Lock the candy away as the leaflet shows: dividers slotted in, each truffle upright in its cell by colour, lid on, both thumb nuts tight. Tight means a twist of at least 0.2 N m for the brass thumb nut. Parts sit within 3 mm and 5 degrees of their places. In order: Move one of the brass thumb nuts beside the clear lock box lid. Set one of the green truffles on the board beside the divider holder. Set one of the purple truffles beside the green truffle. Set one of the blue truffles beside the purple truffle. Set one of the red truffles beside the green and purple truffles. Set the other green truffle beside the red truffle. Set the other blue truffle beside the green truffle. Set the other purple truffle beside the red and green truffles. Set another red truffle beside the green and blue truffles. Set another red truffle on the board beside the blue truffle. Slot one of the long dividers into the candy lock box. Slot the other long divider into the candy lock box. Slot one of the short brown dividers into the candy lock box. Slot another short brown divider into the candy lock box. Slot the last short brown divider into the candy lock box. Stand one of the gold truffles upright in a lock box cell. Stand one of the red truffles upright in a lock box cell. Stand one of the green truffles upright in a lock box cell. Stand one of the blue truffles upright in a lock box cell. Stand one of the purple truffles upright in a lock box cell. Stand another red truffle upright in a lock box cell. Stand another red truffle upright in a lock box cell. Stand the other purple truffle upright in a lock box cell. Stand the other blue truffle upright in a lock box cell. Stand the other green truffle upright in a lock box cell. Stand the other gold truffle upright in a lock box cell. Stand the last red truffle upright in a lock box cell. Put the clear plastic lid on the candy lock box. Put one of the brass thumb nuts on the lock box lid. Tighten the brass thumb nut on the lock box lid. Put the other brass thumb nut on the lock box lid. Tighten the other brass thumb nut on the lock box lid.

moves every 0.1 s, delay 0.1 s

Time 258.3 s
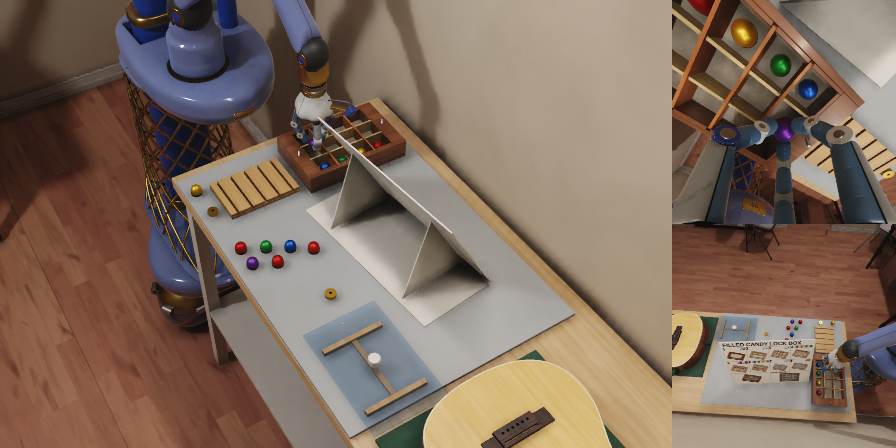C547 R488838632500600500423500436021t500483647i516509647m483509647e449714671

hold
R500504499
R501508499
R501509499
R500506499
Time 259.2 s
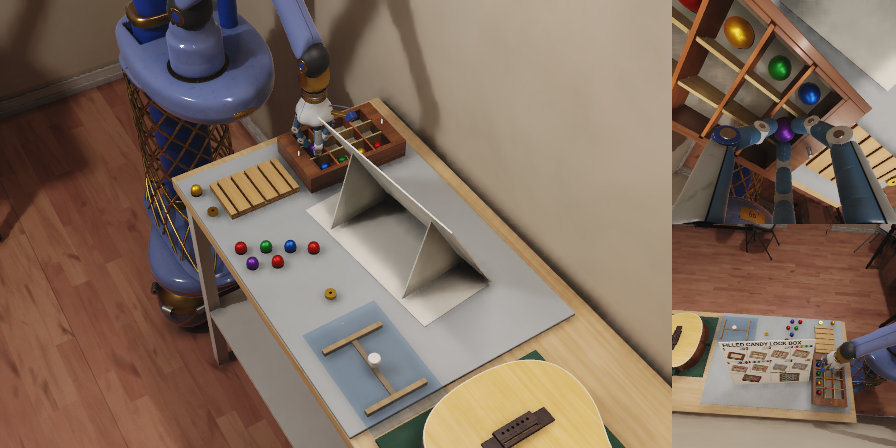C547 R489841632500600500423500436021t500483647i516509647m483509647e451716669

Rt500502499i498499499m502499499
Rt500499500i499500500m501500500
Ri501500500m499500500
Rt500498500i502501500m498501500
Rt500498500i502501500m498501500
Rt500497500i503502500m497502500
Rt500495500i503502500
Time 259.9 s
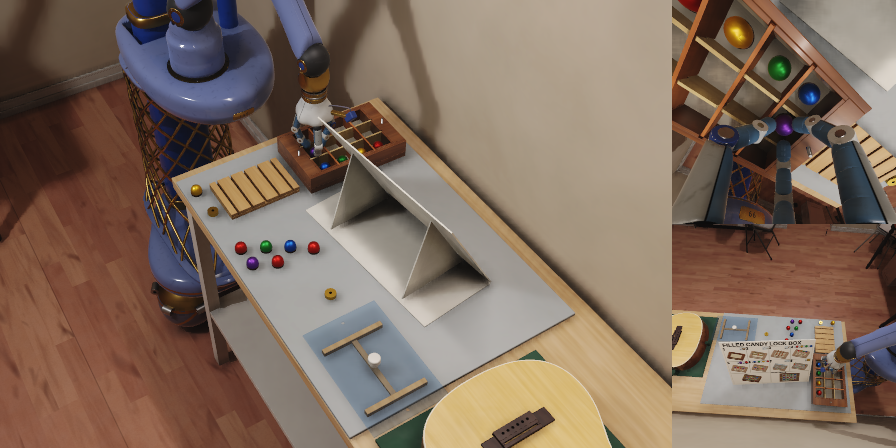C547 R489841632500600500423500436025t500480647i518510647m481510647e451716669

hold
hold
hold
hold
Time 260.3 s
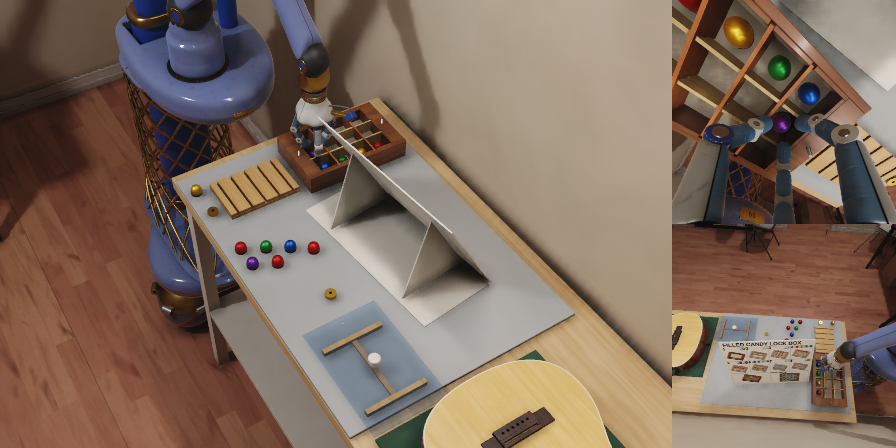C547 R489841632500600500423500436032t500476647i520512647m479512647e451716669

hold
R500496500
R500490500
R500488500
R500490500
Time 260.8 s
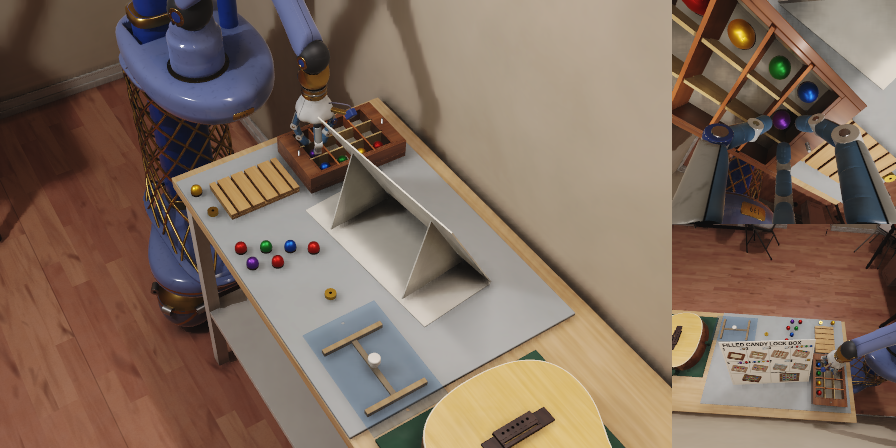C547 R489838632500600500423500436032t500476647i520512647m479512647e449715671

R500493500
hold
hold
hold
